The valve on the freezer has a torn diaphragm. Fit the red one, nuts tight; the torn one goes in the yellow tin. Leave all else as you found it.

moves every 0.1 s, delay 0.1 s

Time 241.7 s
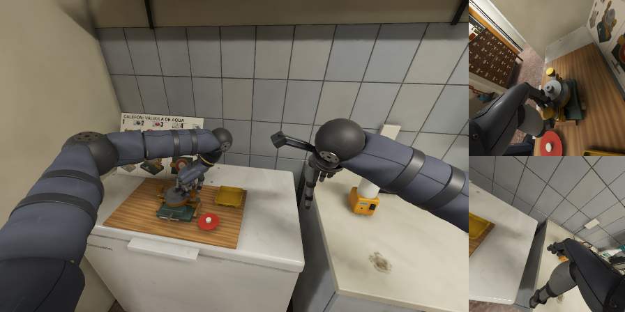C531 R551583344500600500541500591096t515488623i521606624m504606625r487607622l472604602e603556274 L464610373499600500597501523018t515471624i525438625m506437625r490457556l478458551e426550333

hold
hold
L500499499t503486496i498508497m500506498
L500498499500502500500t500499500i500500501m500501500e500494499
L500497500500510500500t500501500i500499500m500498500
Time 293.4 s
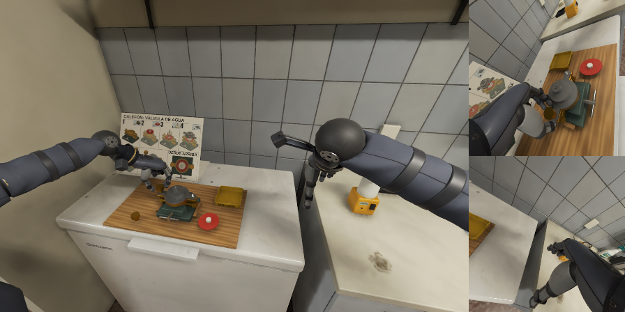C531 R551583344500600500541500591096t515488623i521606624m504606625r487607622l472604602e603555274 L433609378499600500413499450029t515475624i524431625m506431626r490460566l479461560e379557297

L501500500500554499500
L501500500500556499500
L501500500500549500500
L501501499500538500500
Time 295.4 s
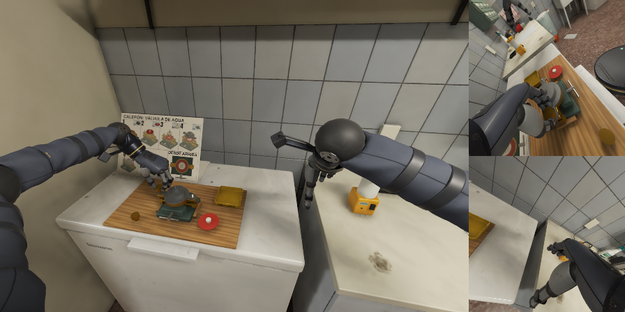C531 R551583344500600500541500591096t515488623i521606624m504606625r487607622l472604602e603555274 L433611379499600499400499504020t514472624i524436625m506437625r490460563l479461557e390554311

L500499500501450499500t503485496i499508498m500508497l500500498
L500500500501455499500t503483495i499509497m500510496r500500497l500500498
L500500500500457500500t503482495r500500497l501499498
L500500499500458500500l500499498
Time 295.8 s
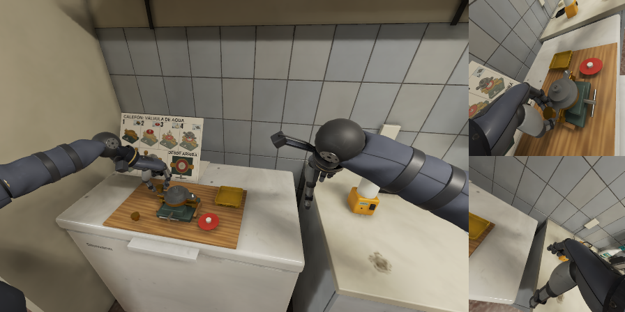C531 R551583344500600500541500591096t515488623i521606624m504606625r487607622l472604602e603555274 L433610379500600500422500437019t514471624i524437625m506437625r491460560l479460555e379558296

L500500499500459500500r500499498l500499498
L500500499500459500500
L500500499500458501500
L500500499500457501500r499499499l500499499
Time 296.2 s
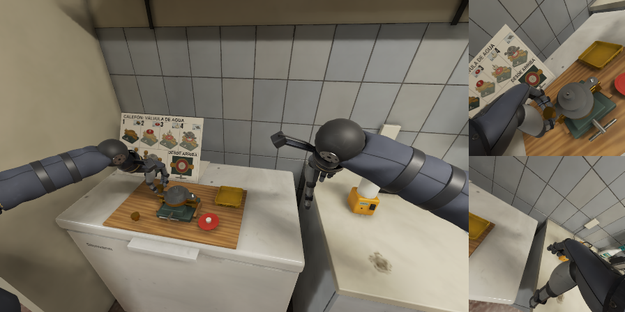C531 R551583344500600500541500591096t515488623i521606624m504606625r487607622l472604602e603555273 L433610378500600500473500404019t514471624i524437625m507437625r491459558l479459552e376559291

L501500500500453501500
L500500500500448500500
L500500500500444500500t504483494r500499499l500500499
L500500500499442501500
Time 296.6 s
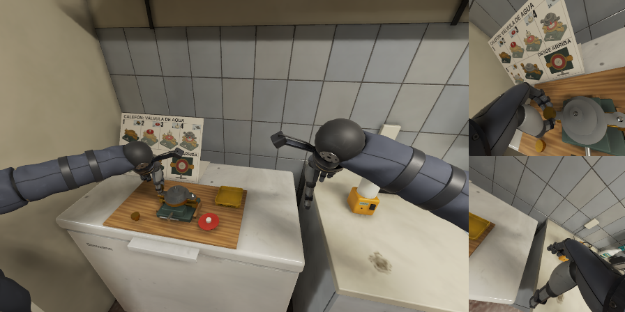C531 R551583344500600500541500591096t515488623i521606624m504606625r487607622l472604602e603555274 L433610379501600501543500410019t514471624i524437625m507437625r490459557l478458552e381558299

L500500500499441501500e539477542
L501500500499440501500
L500499500499440502500
L501500500498441501500e540496530
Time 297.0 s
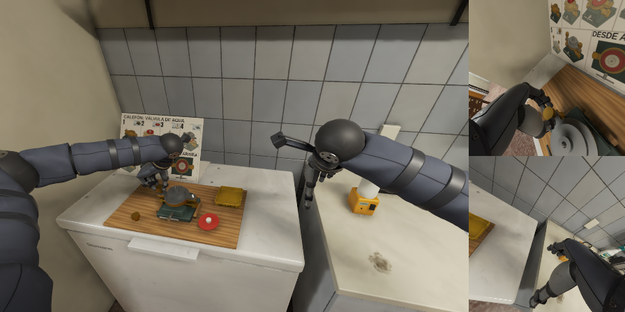C531 R551583344500600500541500591096t515488623i521606624m504606625r487607622l472604602e603555274 L433611379501600501597499475019t515472624i524437625m507437625r490458556l478459551e396551316

L501500500499445500500e536490523
L500499500499454500500e529489516
L500499500499468500500
L501499500499484500500
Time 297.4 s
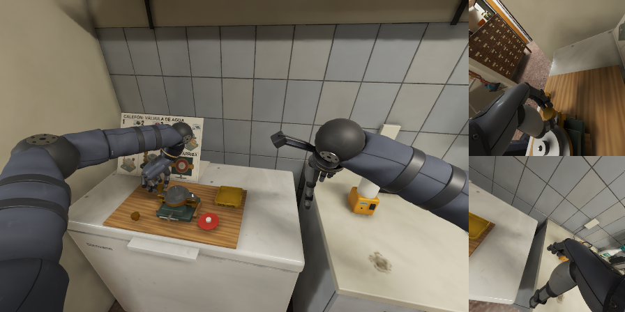C531 R551583344500600500541500591096t515488623i521606624m504606625r487607622l472604602e603555274 L433610379500600501589500546019t515472624i524437625m507437625r490458556l478459551e410548326

hold
hold
hold
hold
L500499500t503485496i498507498m499508497r500499500
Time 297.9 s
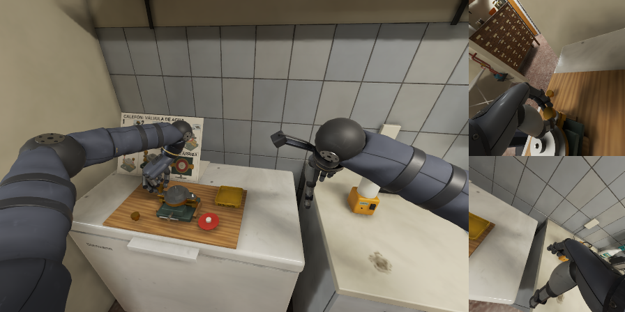C531 R551583344500600500541500591096t515488623i521606624m504606625r487607622l472604602e603555274 L433610378500600500585500553019t515471624i524437625m507437625r490458556l478459551e412548327

L500498500500502500500t501494499i499503499m500504499
L500497500500510500500t500501500i500499500m500499500r500501500
L500496500500520500500t500502500i501498500m500498500r500501500
L500496500500534500500t500503500i500497500m500497500
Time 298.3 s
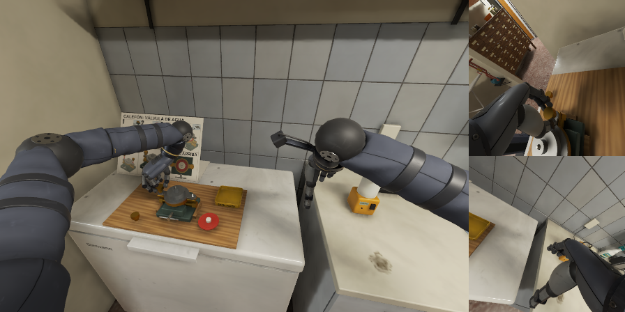C531 R551583344500600500541500591096t515488623i521606624m504606625r487607622l472604602e603555273 L433610378500600500590500544022t515473624i524436625m506436626r490458556l478459551e412548326

L500498500500547500500i500498500e476493484
L500500499500554500500
L500500499500557500500t500500499
L500501499500559500500t500499500m500498500r500500501l500500501
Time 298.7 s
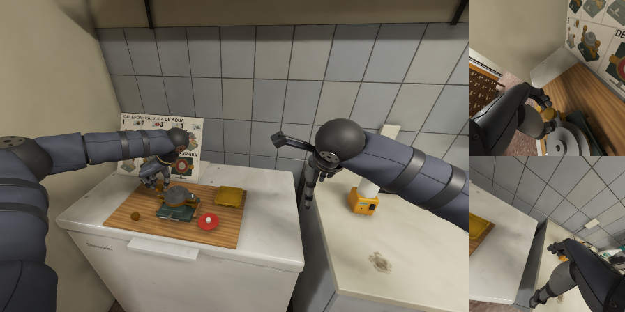C531 R551583344500600500541500591096t515488623i521606624m504606625r487607622l472604602e603555274 L433609379500600500597500475027t515475624i524433625m506434626r490458556l478459551e402546320

L500500500500559500500t500500501i500499500r500500503l500501503
L500500500500559499500t500500501m500498500r500501503
L500500499500558499500i500498500r500501507l501502505
L499500499501553500500l501501504
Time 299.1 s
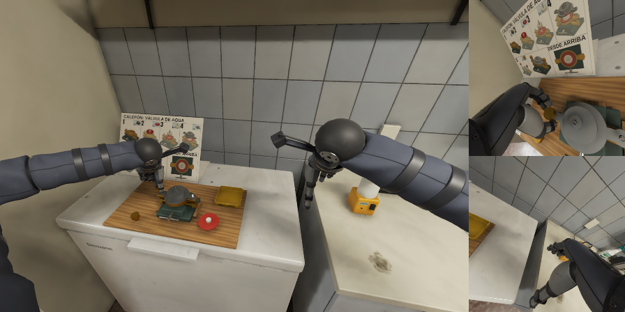C531 R551583344500600500541500591096t515488623i521606624m504606625r487607622l472604602e603555274 L433609378500600499542499409028t515475624i524432625m506432626r490459559l478460554e385553304

L499499500501548500500
L499500501500544499500r500500502l500500502
L500500501499542499500r500500502l500500502
L499501500500541499500
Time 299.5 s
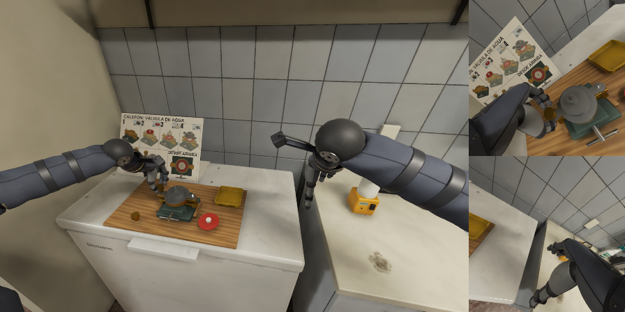C531 R551583344500600500541500591096t515488623i521606624m504606625r487607622l472604602e603555274 L433609378499600500473500404028t515475624i524431625m506431626r490459565l478461558e377559292

L499500500500541499500
L499500500500540500500l501500501
L500499501500541500500
L500499501500543500500
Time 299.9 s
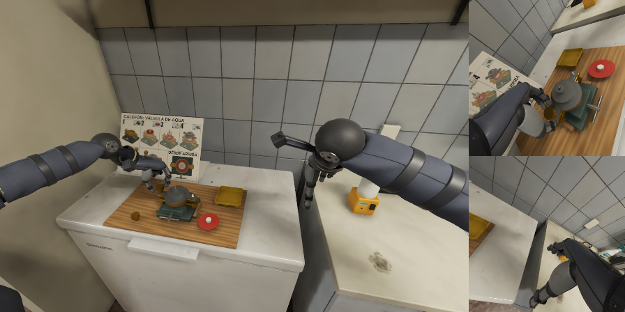C531 R551583344500600500541500591096t515488623i521606624m504606625r487607622l472604602e603555274 L433609378499600500423499436028t515475624i524431625m506431626r490459566l479461559e377559293

L501500500500547500500
L501500500500550500500
L501500500500554500500e535489542
L501500500500554500500
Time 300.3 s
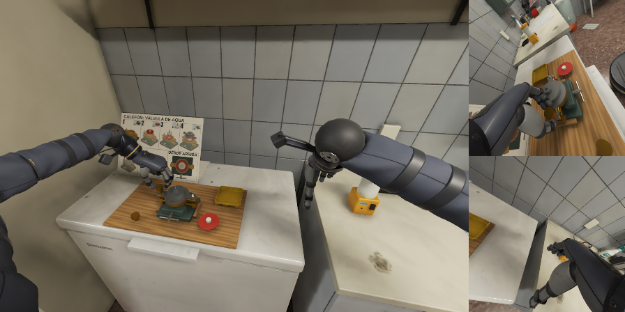C531 R551583344500600500541500591096t515488623i521606624m504606625r487607622l472604602e603555274 L433609378499600500400499501028t515475624i524431625m506431626r490459566l479461560e386555305

L501499500500546499500
L501501499500534500500
L500501499500517501500
L499500500500505501500
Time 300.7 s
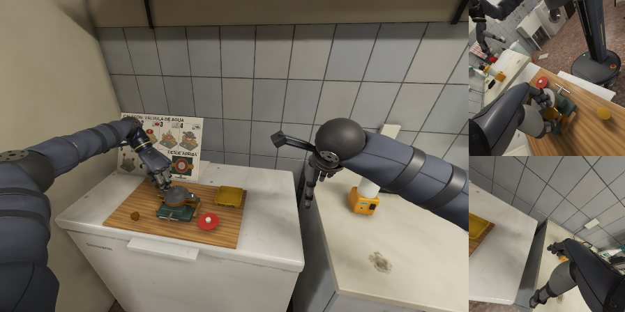C531 R551583344500600500541500591096t515488623i521606624m504606625r487607622l472604602e603555273 L433609378500600500418500558029t515475624i524431625m506431626r490459566l479461560e400553319

hold
hold
L501501499t500495500i500504500m500506500
L501503499
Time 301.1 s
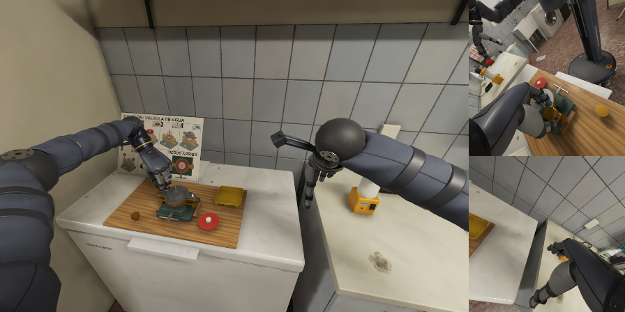C531 R551583344500600500541500591096t515488623i521606624m504606625r487607622l472604602e603555274 L433609379500600500419500559028t515475624i524431625m506432626r490459566l479461560e401553321

Lt500495500i500504500m500506499
Lt500500499i500504500m500506499
Li500504500m500501499
L500500500499499500500i500505500
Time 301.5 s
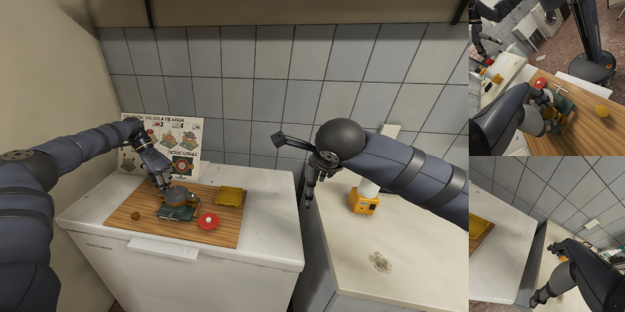C531 R551583344500600500541500591096t515488623i521606624m504606625r487607622l472604602e603555274 L433610378500600500419500559022t515474625i524436625m506437626r490459566l479461560e401553320

L499500500500490500500t500496500i499501500m500502499
L499500500500479500500t501488498i499503499m500506498r500500498l500500498e483498487
L499500500500465500500t501484496i498505498m499508497r500500497
L499500499500453500500t502486496i499506498m499509497l500500497
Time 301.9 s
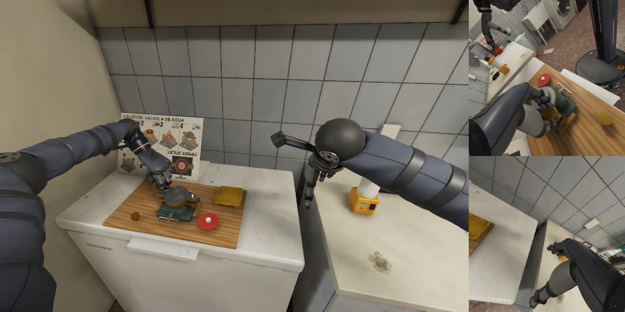C531 R551583344500600500541500591096t515488623i521606624m504606625r487607622l472604602e603555274 L433610378499600499408499540020t515472624i524437626m507437625r490459565l479461559e398553318

L499500499501448500500t502485496i499507498m499509497r500500497
L500500499501447500500t503482495i499509497m500511496r500500497l501500498
L500500499501450499500l501499498
L500500499500454499500i498509497r500500497l501499498
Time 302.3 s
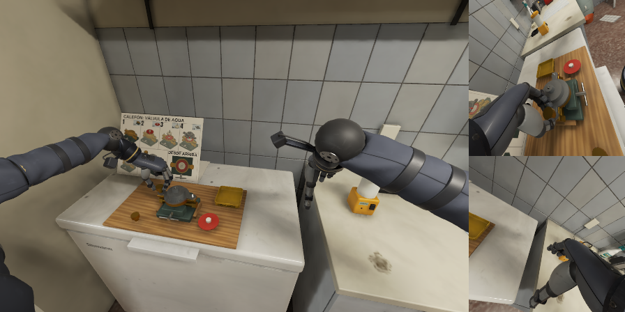C531 R551583344500600500541500591096t515488623i521606624m504606625r487607622l472604602e603555274 L433610378499600500406499466019t514472624i524438625m506437625r490460561l479461556e383556302

L500500499500457500500t503481494l500500498
L500500499500459501500
L500500499500459500500r499499497l500500498
L500500499500459500500
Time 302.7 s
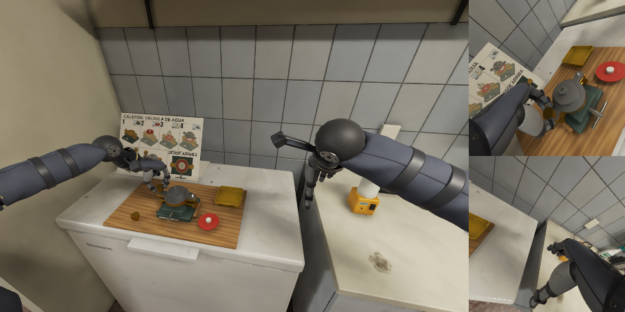C531 R551583344500600500541500591096t515488623i521606624m504606625r487607622l472604602e603555273 L433610378500600499445499417019t514471624i524437625m506437625r491460559l479460553e377559292

L500500499500458501500
L500500499500456501500r500499499l500499499
L501500499500453501500
L501500499500449501500
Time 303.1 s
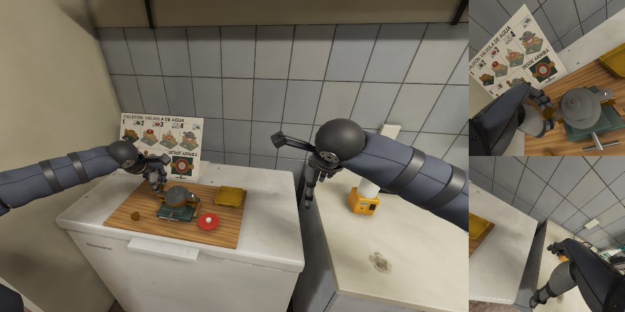C531 R551583344500600500541500591096t515488623i521606624m504606625r487607622l472604602e603555273 L433610378501600500505500400019t514471624i524437625m506437625r490458557l479459552e378559293

L500500499499445501500t503482495r500499499l500499499e528482538
L500500499499442501500
L500500499499440502500e540482543
L501500499499440502500
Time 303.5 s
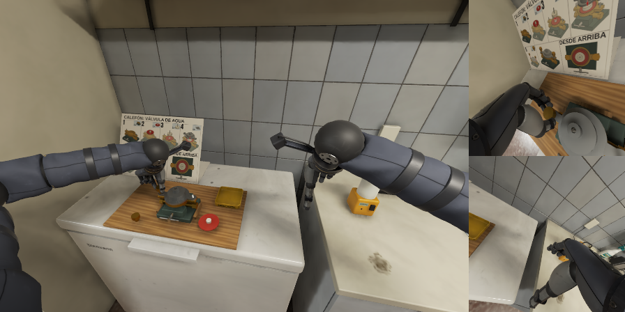C531 R551584344500600500541500591096t515488623i521606624m504606625r487607622l472604602e603556273 L433611378501600500576499435019t515471624i524437625m506437625r490458556l478458551e388554308

L501499499499441501500e541492534
L501500499499441501500
L501500499499444501500e536493523
L501500499499455501500e529489516
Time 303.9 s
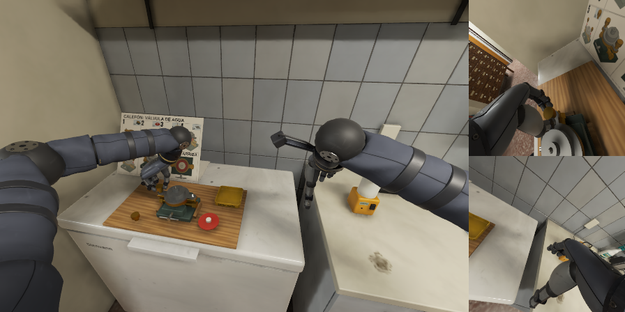C531 R551583344500600500541500591096t515488623i521606624m504606625r487607622l472604602e603555274 L433610378500600500598500517019t515471624i524437625m506437625r490458556l478458551e404550322

L501499500500469501500
L500499500500485500500
hold
hold
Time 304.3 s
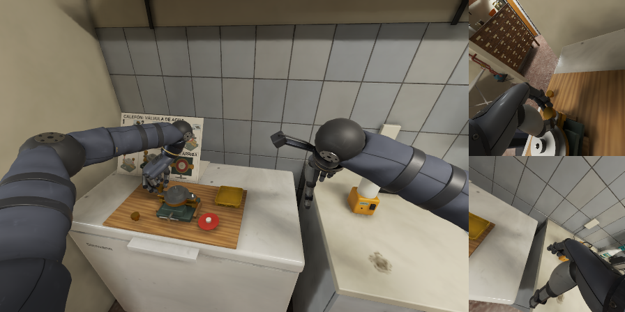C531 R551583344500600500541500591096t515488623i521606624m504606625r487607622l472604602e603555273 L433610378500600500585500553019t515471624i524437625m506437625r490458556l478458551e413547327

L501499499500500500500t501484495i499508497m499509496
L501498500500501500500t501493499i499504499m500504499
L500497500500510500500t500501500i500499500m500499500
L500496499500521500500t500502500i500498500m500498500
L500497499500535500500t500503500i500497500m500497500e484493490
